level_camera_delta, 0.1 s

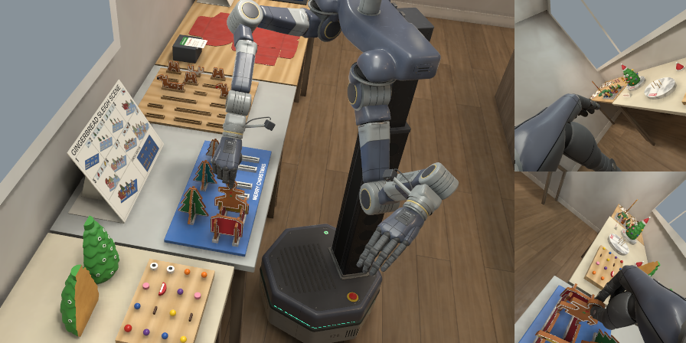R -7 1111 1213, 0 100 -5, -21 -5 -98, 0, tips 15 35 125, 17 53 126, 6 44 68, -10 41 61, -21 40 55. L 327 960 812, -32 88 -35, 60 48 64, 96, tips 15 12 123, 21 -106 124, 4 -106 125, -13 -107 122, -28 -104 102. Base. Camera 2128, 4 66 75, 100 -6 0

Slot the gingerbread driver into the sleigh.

R500515497499500500500t501505498i501495499m500500501r500500500l500500500 L500500501500500500500 B500500500
